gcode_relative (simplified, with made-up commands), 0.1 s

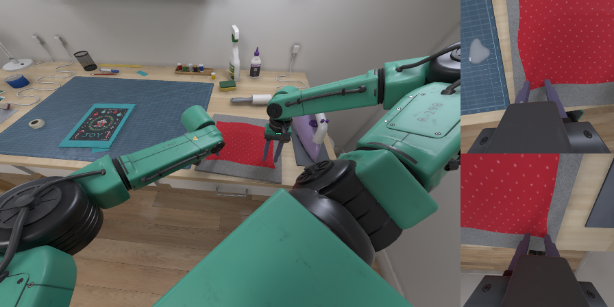R 272 -383 909, -15 17 -97, -75 -66 0, 30. L 437 -229 909, 19 -23 -96, -75 -66 1, 30. Camera 109 -50 1404, 45 -38 -81, -64 -77 0

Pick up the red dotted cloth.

G4 P0
